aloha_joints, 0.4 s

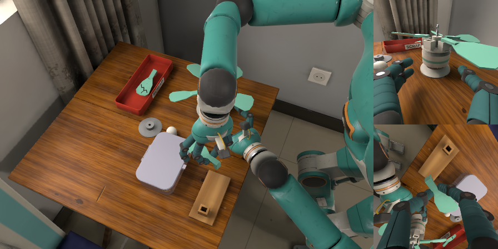R joints 115 31 -65 97 82 -97 65, 472 61 762, 5 4 -100, 91 41 6, 28, tips 0 -13 145, 12 11 148, -12 54 147. L joints 33 13 -33 116 -148 28 -113, 441 -118 678, 54 -83 -13, -84 -55 0, 90, tips 0 54 145, 12 -52 146, -12 -53 146. Torso joints 281. Base. Camera 460 447 1451, 9 -56 -82, -99 -9 -4
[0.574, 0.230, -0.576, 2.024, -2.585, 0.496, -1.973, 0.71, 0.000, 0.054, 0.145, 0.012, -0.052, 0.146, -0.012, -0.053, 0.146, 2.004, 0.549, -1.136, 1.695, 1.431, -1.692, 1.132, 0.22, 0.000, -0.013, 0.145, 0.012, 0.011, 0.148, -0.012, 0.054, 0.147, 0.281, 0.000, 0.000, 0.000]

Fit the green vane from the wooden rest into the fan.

[0.574, 0.230, -0.577, 2.022, -2.585, 0.494, -1.974, 0.72, 0.000, 0.054, 0.145, 0.012, -0.053, 0.146, -0.012, -0.054, 0.146, 1.960, 0.740, -1.095, 1.831, 1.503, -1.679, 0.348, 0.10, 0.000, -0.006, 0.143, 0.012, -0.002, 0.143, -0.012, 0.054, 0.146, 0.282, 0.000, 0.000, 0.000]
